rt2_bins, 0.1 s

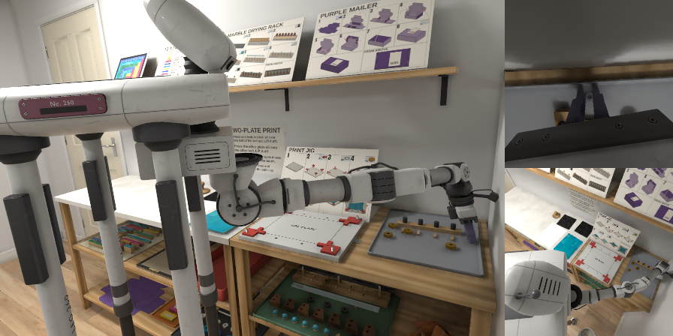R 980 146 819, 23 -13 -96, -47 -88 1, 15. Base. Camera 238 -739 1326, 5 97 -23, 99 -7 -7

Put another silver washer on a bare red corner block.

0 122 128 137 128 128 128 225 128 128 128
